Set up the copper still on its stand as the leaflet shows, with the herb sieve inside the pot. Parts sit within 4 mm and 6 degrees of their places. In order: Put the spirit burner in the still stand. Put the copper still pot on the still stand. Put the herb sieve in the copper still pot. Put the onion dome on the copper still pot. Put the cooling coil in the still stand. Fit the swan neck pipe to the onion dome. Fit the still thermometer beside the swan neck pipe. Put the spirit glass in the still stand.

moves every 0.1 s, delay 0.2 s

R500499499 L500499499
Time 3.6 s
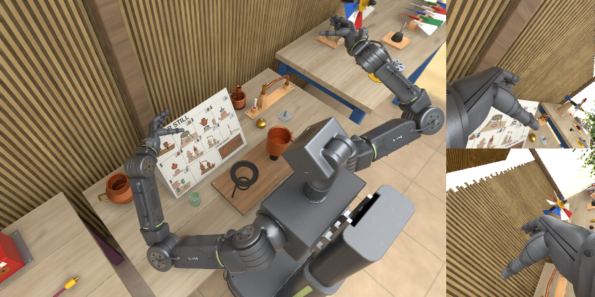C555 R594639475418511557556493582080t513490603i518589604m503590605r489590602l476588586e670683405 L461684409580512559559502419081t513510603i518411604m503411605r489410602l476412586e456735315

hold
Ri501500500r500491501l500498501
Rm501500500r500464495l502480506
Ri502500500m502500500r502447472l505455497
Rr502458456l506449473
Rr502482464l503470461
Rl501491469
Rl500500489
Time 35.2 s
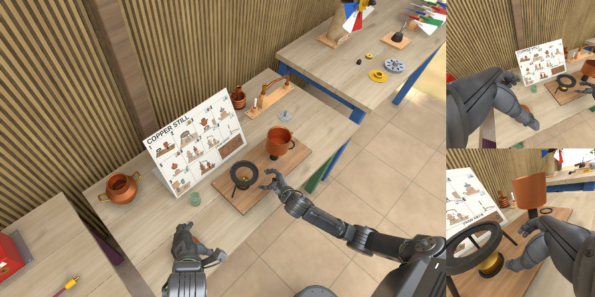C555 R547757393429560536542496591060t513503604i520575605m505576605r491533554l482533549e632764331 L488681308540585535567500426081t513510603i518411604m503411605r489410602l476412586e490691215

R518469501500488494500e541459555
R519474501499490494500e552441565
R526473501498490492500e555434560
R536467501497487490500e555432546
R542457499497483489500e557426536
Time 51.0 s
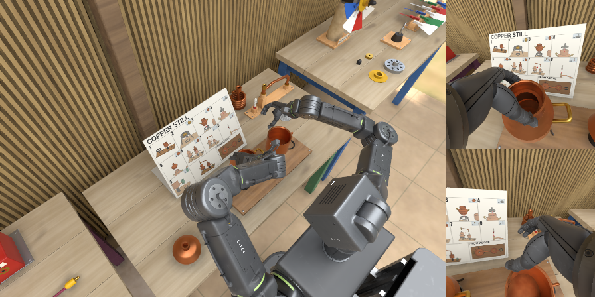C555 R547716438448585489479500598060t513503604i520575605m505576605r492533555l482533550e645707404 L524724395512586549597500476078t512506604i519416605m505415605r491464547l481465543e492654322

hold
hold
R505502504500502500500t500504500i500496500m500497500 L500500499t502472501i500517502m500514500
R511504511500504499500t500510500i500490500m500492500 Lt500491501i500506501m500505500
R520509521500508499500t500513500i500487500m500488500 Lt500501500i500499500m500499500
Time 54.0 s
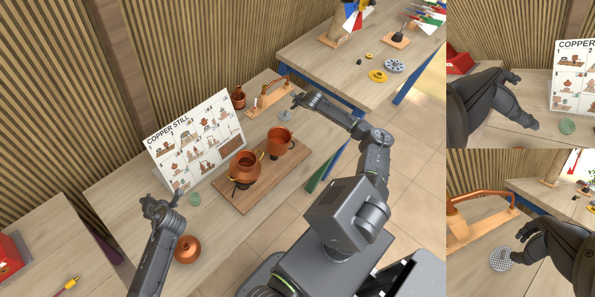C555 R590753491462591520547500588028t513519604i520560606m505560605r492534556l482533550e644713403 L451716350516585550595500470081t512510603i520412605m505411605r492466556l482467550e457676245

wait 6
L501500500
hold
hold
hold
hold
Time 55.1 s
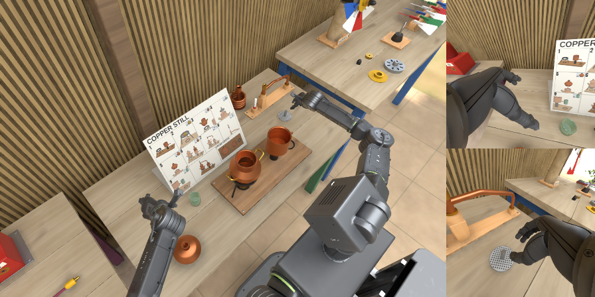C555 R590753491462591520547500588028t513519604i520560606m505560605r492534556l482533550e644713403 L451716350516585550595500470081t512510603i520412605m505411605r492466556l482467550e457676245

R498504500
R495510501
R492519503
R489524505
R489526506
R489524505
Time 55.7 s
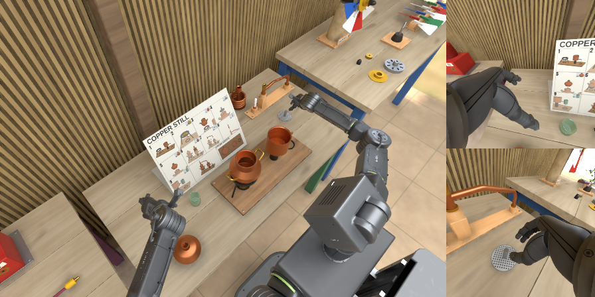C555 R588758493462591519547500588028t513519604i520560606m505560605r492534556l482533550e642716404 L451716350516585550595500470081t512510603i520412605m505411605r492466556l482467550e457676245

R491520503
R493516502501500500500
R496510501
hold
hold
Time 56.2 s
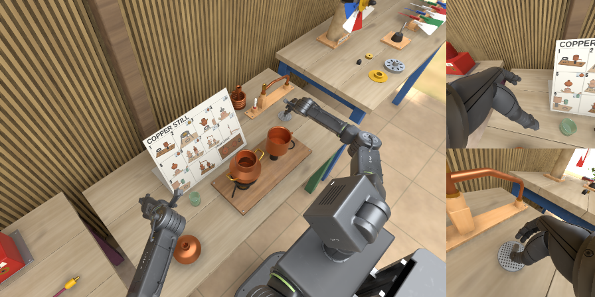C555 R584767495463591520547500588028t513519604i520560606m505560605r492534556l482533550e636721405 L451716350516585550595500470081t512510603i520412605m505411605r492466556l482467550e457676245

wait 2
Rt500505500i500494500m500495500
hold
Rt500505500i500494500m500495500
Rt500504500i500494500m500495500
Rt500504500i500494500m500495500
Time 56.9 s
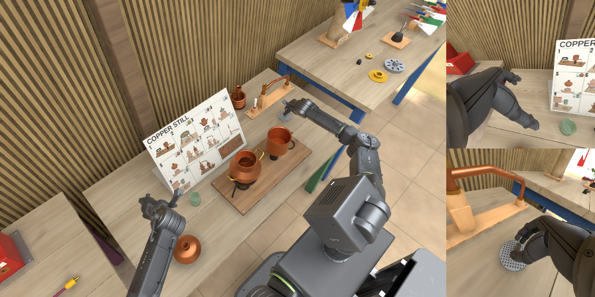C555 R584767495463591520547500588021t513522604i520555606m505557605r492534556l482533550e636722405 L451716350516585550595500470081t512510603i520412605m505411605r492466556l482467550e457676245

Rt500504500i500493500m500495500
Rt500504500i500493500m500494500
Rt500505500i500493499m500494500
Rt500503499i499497499m500498499
Rt501509497i499497498m500497498r500500498l501500498
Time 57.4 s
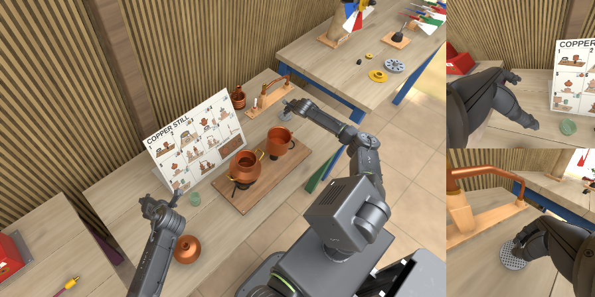C555 R584767495463591520547500588007t513527605i520546607m505549606r492534556l482533550e636721405 L451716350516585550595500470081t512510603i520412605m505411605r492466556l482467550e457676245

Rt501515494i498495497m500495496
Rt501514495r500500497l501500498
Rt500508498i499497499m500496498l501500498
Rt500507498m500495498r500500498
Rr500500498l500500498
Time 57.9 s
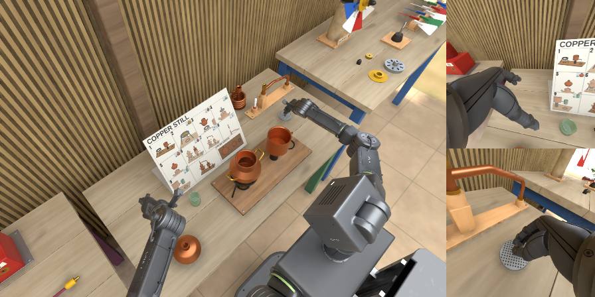C555 R584767495463591520547500588004t513530604i519544605m505549605r492534553l483533548e636722405 L451716350516585550595500470081t512510603i520412605m505411605r492466556l482467550e457676245

Rr500500498l500500498
hold
Rr500500498l500500498
R500498499
R501490499
R500481499r500501498l500501499
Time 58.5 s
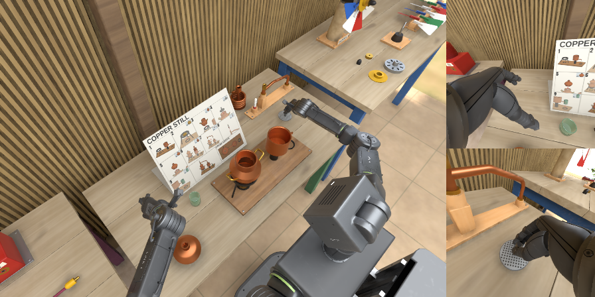C555 R584767495463591520547500588005t513529604i520545605m506549605r492534549l482533544e636722405 L451716350516585550595500470081t512510603i520412605m505411605r492466556l482467550e457676245

R498467497
R493458492500499500500e504484504
R483453482500496499500
R473454472500494499500
R464456463500492499500t500510496i499496498m499494497r499501499l500501499
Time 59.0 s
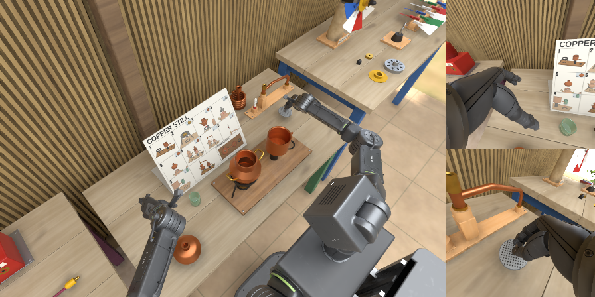C555 R582755493463591520546499589005t513529604i520545605m506550605r492534548l482534543e638717405 L451716350516585550595500470081t512510603i520412605m505411605r492466556l482467550e457676245

R459458459501491499500t501511496m499493497
R458459456501491499500t501512496i499496498
R458460454500491499500m500492496r500501500e493488506
R459461451500491499500e492480508
R460462449500491499500e494465509
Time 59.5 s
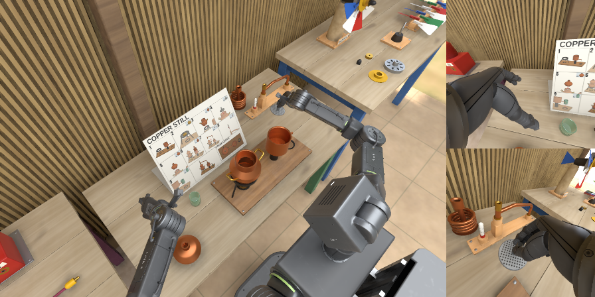C555 R566738477462591517536498593004t513530604i519544605m505550605r491535547l482535542e637713407 L451716350516585550595500470081t512510603i520412605m505411605r492466556l482467550e457676245

R461464447500491499500e494453509
R463465447500491499500e492443507 Le500498501
R465467446499492499500e489440505
R467468445499492499500e486439502
R468469443499492499500e484440499
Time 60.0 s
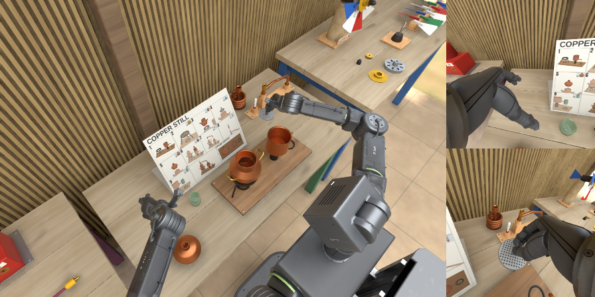C555 R549724457462591513524496597004t513530604i519544605m506549605r491536547l482535542e634695410 L451716350516585550595500470081t512510603i520412605m505411605r492466556l482467550e457676245

R470470441500492499500e480443496
R472472439500492499500e478447494
R473475437500492499500e476447491
R475478435500492499500e474446487
R477482433500491499500e472444482
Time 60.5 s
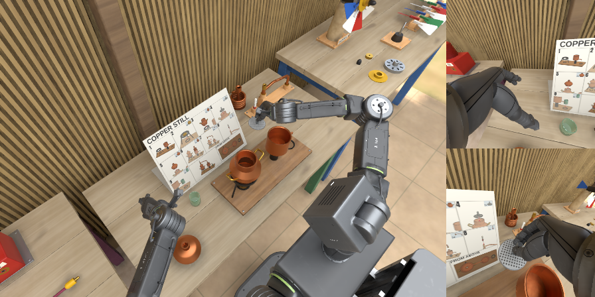C555 R536712433461592509513496599004t513530604i519544605m506549605r491536547l482535542e626673409 L451716350516585550595500470081t512510603i520412605m505411605r492466556l482467550e457676245

R480485431500491499500e472443476
R482488431500491498500e470442470
R485493434500492498500e469445466
R487498442500493499500t500511496i500497499e470456469
R491507459e476474480
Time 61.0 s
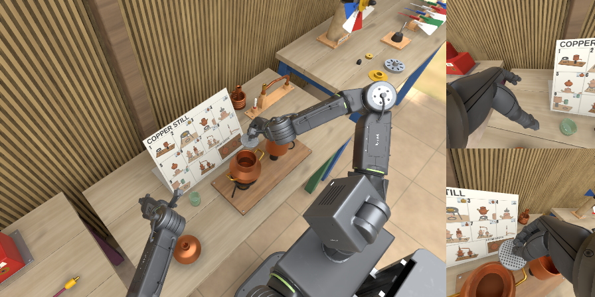C555 R527706406462592505501495600004t513530604i519544605m506549605r491536547l482535542e615650400 L451716350516585550595500470081t512510603i520412605m505411605r492466556l482467550e457676245

R495514477
R499513491
hold
hold
R501500499
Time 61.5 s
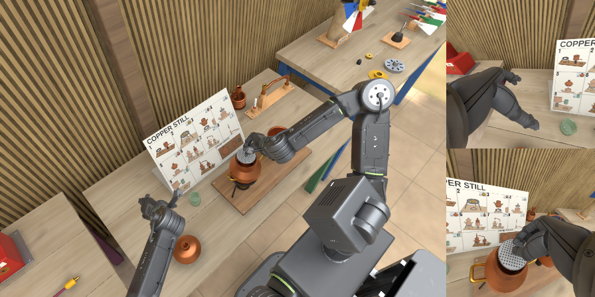C555 R524710396462593503497495600004t513530604i520544605m506550605r491536547l482535542e608644395 L451716350516585550595500470081t512510603i520412605m505411605r492466556l482467550e457676245

R501500499 L501499499
hold
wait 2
R501502500499499498500
R500505501499499497500
R500508501498499496500t499511496i499498499m499491495
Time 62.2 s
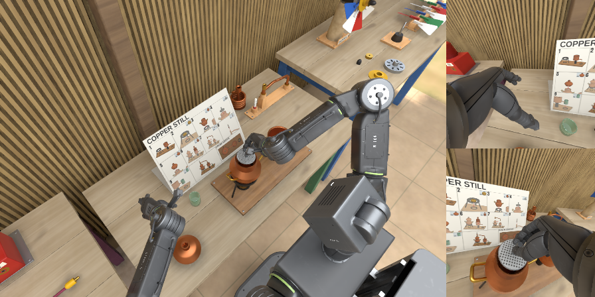C555 R524710395462593503497495600004t513530604i520544605m506550605r491536547l482535542e608644395 L451716350516585550595500470081t512510603i520412605m505411605r492466556l482467550e457676245

R500509501498500496500
R501510500
R501510500
R501513500
R501516500
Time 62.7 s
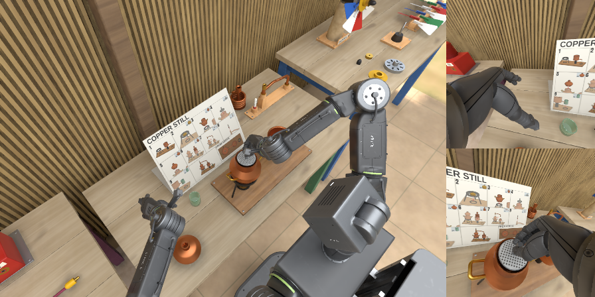C555 R524715396467594500496498600004t513530604i520545605m505549605r491536547l482535542e605646396 L451716350516585550595500470081t512510603i520412605m505411605r492466556l482467550e457676245

R501517499
R501515499
R502512499
R502509500e495502501
R502506500
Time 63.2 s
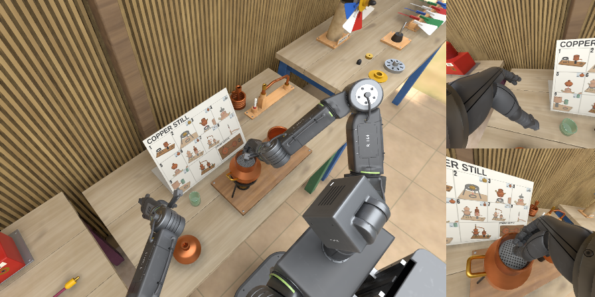C555 R524721396467594500496498600004t513530604i520545605m505549605r491536547l482535542e603648398 L451716350516585550595500470081t512510603i520412605m505411605r492466556l482467550e457676245

hold
hold
hold
Rt500506498i500499500m500495498 L497499496
Rt499500500i500501500m500500501 L491499490
Rt500499500m500501500 L482499482
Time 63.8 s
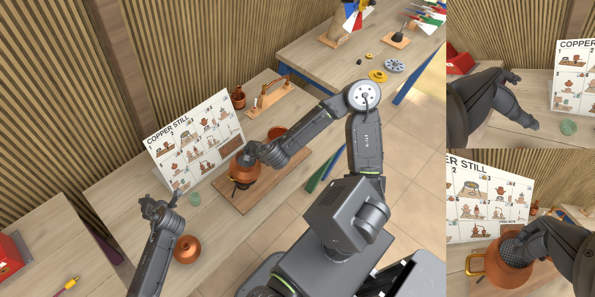C555 R524722396467594501496498600004t513530604i520544605m505549604r491536547l482535542e602648398 L451716350516585550595500470081t512510603i520412605m505411605r492466556l482467550e458676245

R501499500t500499500i500502500m500502500 L475499475
R503493500t500498500i500502500m500502500 L471500471
R506484499t500498500i500503500m500503500 L471500471
R506473495500499501500t499494500i500509500m500505500r500499503l500499503 L476499475
R503468489500497501500i500509500 L482499481
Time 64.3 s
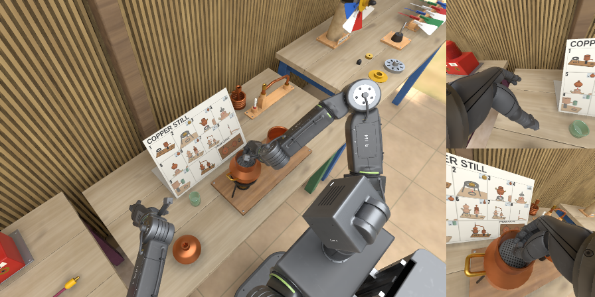C555 R524721396467594500496498600009t513527604i520547605m505552605r491536547l482535542e603647398 L442716342516585550595500470081t512510603i520412605m505411605r492466556l482467550e460683235

R489473477500493502500r500498504l501499505e498487488 L490499489
R474484465499489502500r500499504l500499502e478487487
R463496456498487502500r500499504l500500501e461489486
R458504451498487502500r500500504l500500501e452494486
R459511449498487503500r500500502e448498485
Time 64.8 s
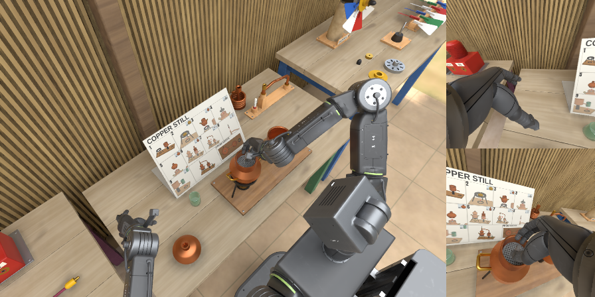C555 R520712388466594498488498599022t512522604i520556605m505557605r492534552l482533547e601643393 L436716336516585550595500470081t512510603i520412605m505411605r492466556l482467550e461686232

R460517448498488503500r500500501l500500501e446503484
R462522449498489503500l500500501e444506483
R463525449498489503500l500500501e444511481
R464527450498489503500e445514480
R464528449498488503500l501500501e448517479
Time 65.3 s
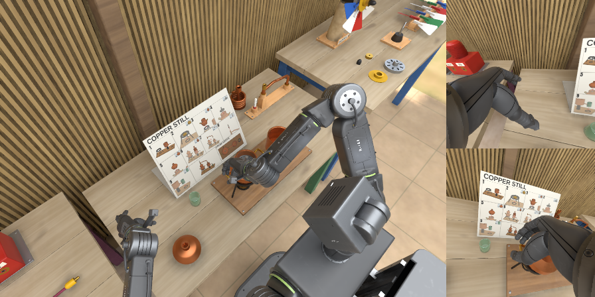C555 R503717368464593490472500596022t512522604i520556605m505557605r492534555l482533548e579643387 L435716336516585550595500470081t512510603i520412605m505411605r492466556l482467550e461686232

R463527450498486503500e450527485
R463526450498485503500e452536491
R462525450498482503500e455549500
R462525451498481504500e458558504
R466527456498481504500e464564507
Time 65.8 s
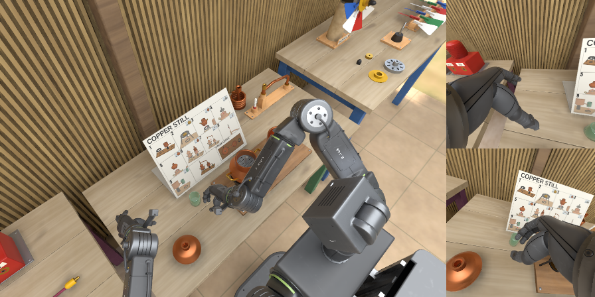C555 R489727349464592482457500590022t512522604i520556605m505557605r492534555l482533549e562650381 L435716336516585550595500470081t512510603i520412605m505411605r492466556l482467550e461686232

R471529464498483504500e471564507
R480528476498487503500e481559509
R488524486499491503500e489549509
R495516494
R499508498
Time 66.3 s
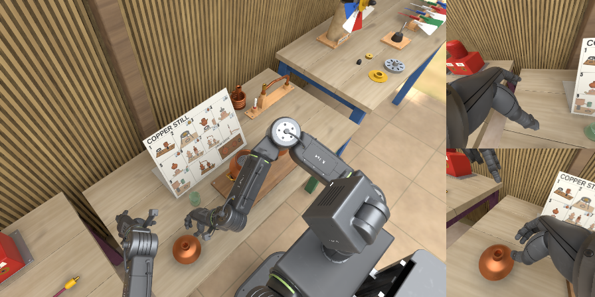C555 R474739332467590471435501576022t512522604i520556605m505557605r492534555l482533549e547677384 L435716336516585550595500470081t512510603i520412605m505411605r492466556l482467550e461686232

hold
hold
hold
hold
hold
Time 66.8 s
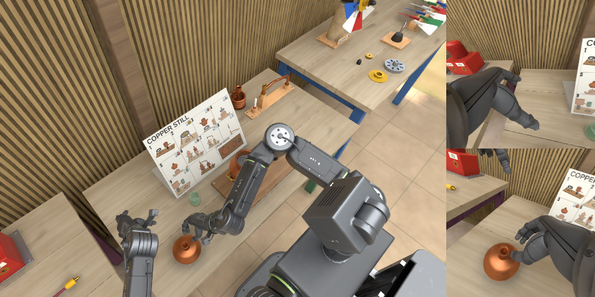C555 R473742331466589470433500574022t512522604i520556605m505557605r492534555l482533549e547681385 L435716336516585550595500470081t512510603i520412605m505411605r492466556l482467550e461686232

hold
hold
L502499500
L502499501
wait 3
Rt500496500i500504500m500504500
Rt500491500i500510500m500510500
Rt500489500i500511500m500511500
hold
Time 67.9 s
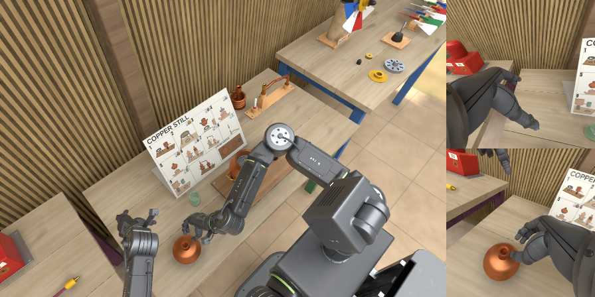C555 R473742331466589470433500574026t512520604i520559605m505559605r492534555l482533549e547681385 L436716336516585550595500470081t512510603i520412605m505411605r492466556l482467550e461686232

hold
hold
R501500500
R499505498
R497510497e495517498
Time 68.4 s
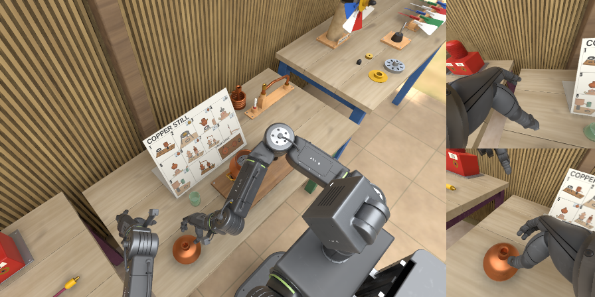C555 R473742331466589470433500574045t512510604i520568605m505568605r492534555l482533549e547681385 L436716336516585550595500470081t512510603i520412605m505411605r492466556l482467550e461686232

R494518494e493529498
R492523492499499500500e493538498
R492525491e493540496
R492524492e495539495
R494520493e495534493
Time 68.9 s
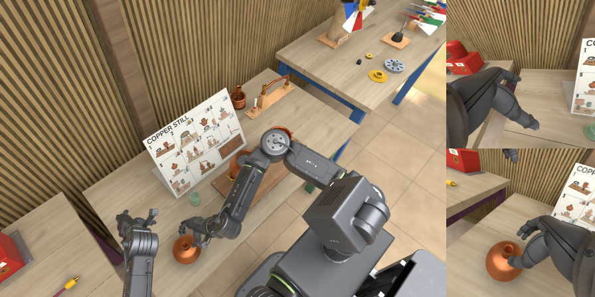C555 R471748329467589469433500574045t512510604i520568605m505568605r492534555l482533549e545688384 L436716336516585550595500470081t512510603i520412605m505411605r492466556l482467550e461686232

R495516494e496527493
Re498516496
hold
R501501500
hold
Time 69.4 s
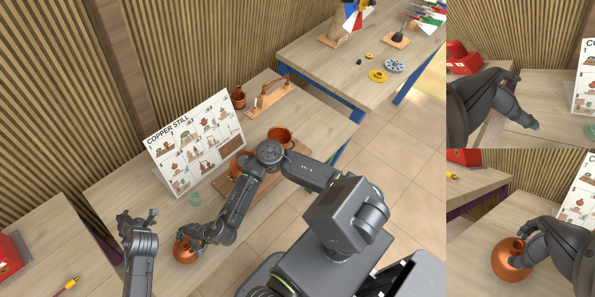C555 R468756327467589469433500574045t512510604i520568605m505568605r492534555l482533549e543701382 L436716336516585550595500470081t512510603i520412605m505411605r492466556l482467550e461686232

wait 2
Rt500504500i500497500m500498500
Rt500506500i500495500m500495500
hold
Rt500504500i500495500m500495500
Rt500503500i500496500m500495500
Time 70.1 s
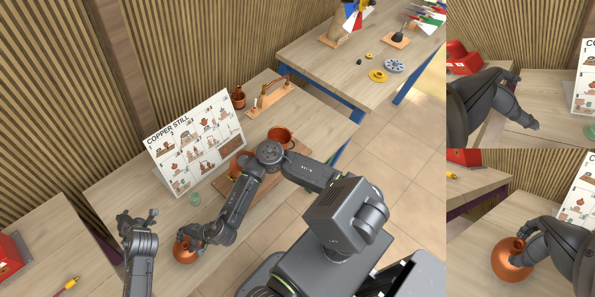C555 R468756327467589469433500574037t512515604i520564605m505564605r492534555l482533549e543701382 L436716336516585550595500470081t512510603i520412605m505411605r492466556l482467550e461686232

Rt500503500i500496500m500495500
Rt500503500i500496500m500495500
Rt500503500i500496500m500496500
Rt500504500i500496500m500496500
Rt500499500i500496500m500501500
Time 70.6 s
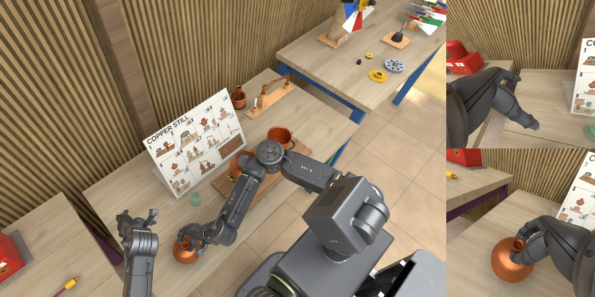C555 R468756327467589469433500574027t513518604i520558605m505558605r492534555l482533549e543701382 L436716336516585550595500470081t512510603i520412605m505411605r492466556l482467550e461686232

Rt500503500i499500500m500498500
Rt501511498i499497499m500494498r500500499l500500499
Rt501516496i499495498m500492497r500500497l500500498
Ri499494498
Ri499493498m500492497l500500498
Rr500500498l501500498
Rr500500498
Rr500500498l500500498
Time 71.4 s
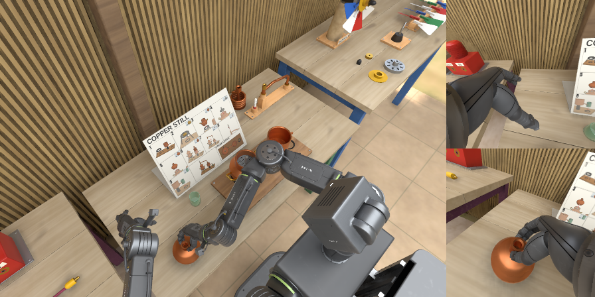C555 R468756327467589469433500574023t513520604i519556605m505556605r492533552l482533547e543701382 L436716336516585550595500470081t512510603i520412605m505411605r492466556l482467550e461686232

hold
Ri500494499r500500498l500500498
hold
R501494500e501503501
R501486500r500501499l500501499e502506502
R502474500e503502504
R503461502e502487504
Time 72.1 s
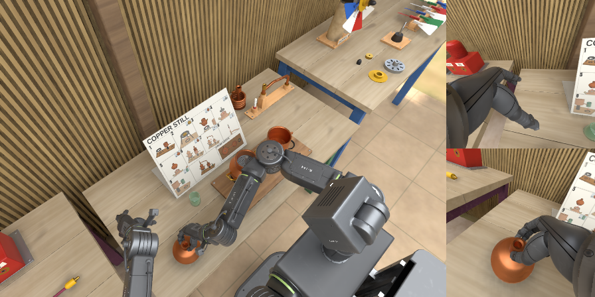C555 R468755327467589469432500574023t512520604i520556605m506557605r492534549l482534543e543702383 L435716336516585550595500470081t512510603i520412605m505411605r492466556l482467550e461686232

R507449507t501515496i499493498r500501499l500501500e505471509 Le500499500
R512441515t502518495i499492498m499491497e511454514
R517437522t502520494m499490496e519440518
R521436526i498491497m499489496r499501499e527425516 L502498500
R522434527t502520494e535419513
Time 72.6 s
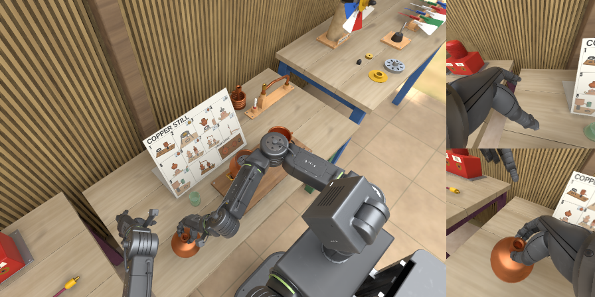C555 R470738330466589469433500574023t512520604i520555605m505557605r492535548l482535543e545695386 L435716336516585550595500470081t512510603i520412605m505411605r492466556l482467550e461685232

R523434528e541421508
R523433529500501500500e544436509
R523434529e544453511
R522436528e541468512
R521440527e540470508
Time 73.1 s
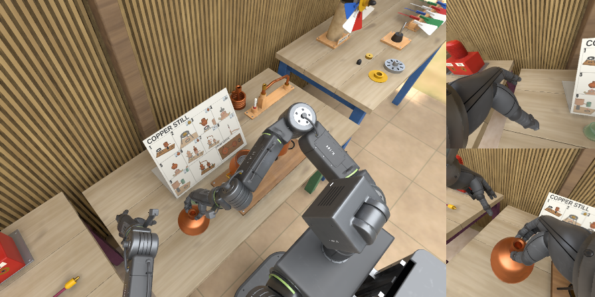C555 R479710342466589469433500574022t512520604i519555605m504556605r491536547l482535543e563662392 L436716336516585550595500470081t512510603i520412605m505411605r492466556l482467550e461685232

R519448523e536472503
R515459518e528478501
R510472511e518487500
R506484506
hold
